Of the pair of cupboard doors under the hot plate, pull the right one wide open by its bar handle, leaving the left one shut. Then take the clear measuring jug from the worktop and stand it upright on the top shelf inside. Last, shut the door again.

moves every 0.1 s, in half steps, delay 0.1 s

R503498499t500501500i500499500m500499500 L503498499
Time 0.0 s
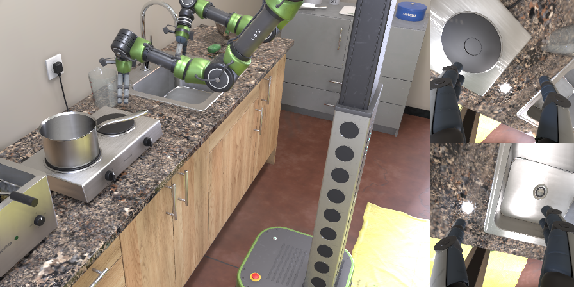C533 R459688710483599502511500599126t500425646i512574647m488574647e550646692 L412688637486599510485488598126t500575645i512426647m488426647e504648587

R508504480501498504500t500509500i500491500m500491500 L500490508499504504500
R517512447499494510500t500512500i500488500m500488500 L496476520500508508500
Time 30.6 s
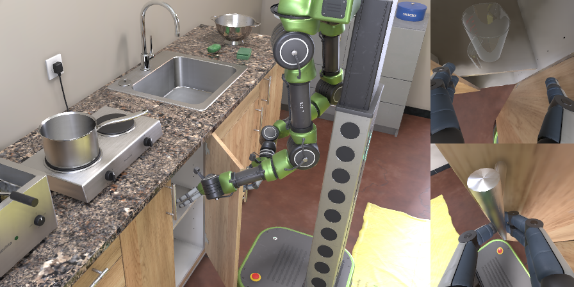C533 R526776602435563457445500584000t500500641i512498642m488501644e620709684 L478791612447570547561494579126t500584640i512417641m488418642e572710571

L553534403501506498500
L550534379498506499500
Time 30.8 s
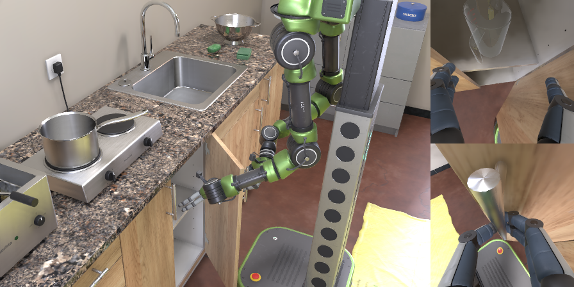C533 R526776602435563457445500584000t500500641i512498642m488501644e620709684 L483794603448570549563493578126t500584640i512417641m488418642e573710573

L542530364495504503500
L532522355492504504500
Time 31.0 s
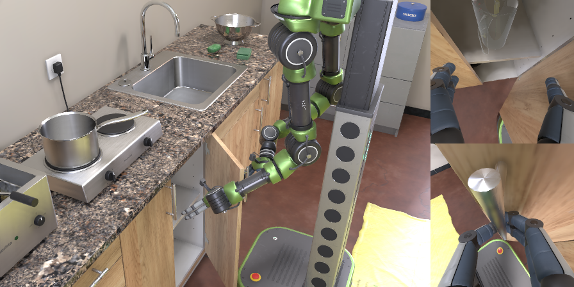C533 R526776602435563457445500584000t500500641i512498642m488501644e620709684 L486796596448570549564493577126t500584640i512417641m488418642e571710577

L524514348489506507500
L516508346487506509500
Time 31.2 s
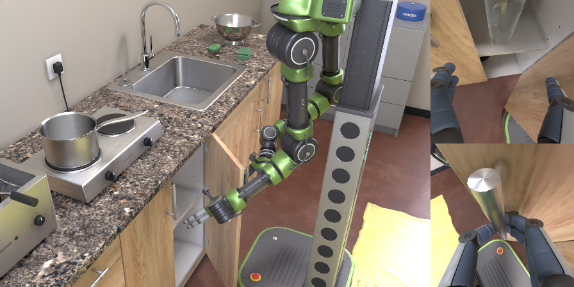C533 R526776602435563457445500584000t500500641i512498642m488501644e620709684 L488798582447570548565497576126t500584640i512417641m488418642e567710579

L512506347487508509500
R498502499 L509504356485508508500
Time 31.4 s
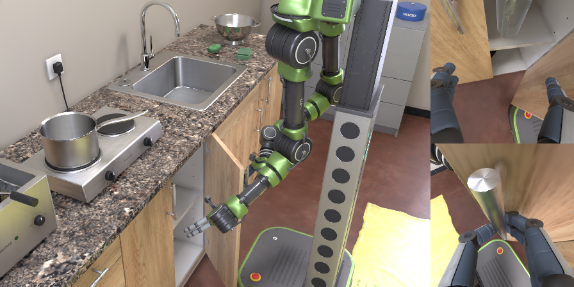C533 R526776602435563457445500584000t500500641i512498642m488501644e620709684 L488798573447570547566500575126t500584640i512417641m488418642e562711578

R482502490500502500500 L506502372486508506500
R458502479500504500500 L505502403488508505500
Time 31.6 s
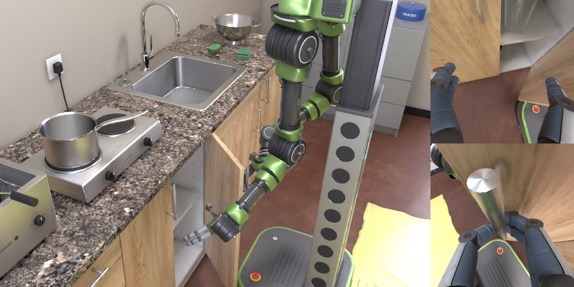C533 R526777602436564458445500584000t500500641i512498642m488500643e620709683 L489799563446571546568504574126t500584640i512417641m488418642e558712576

R432500469499508502500 L504500440
R409498463497512503500t500516490i500489494m500487493
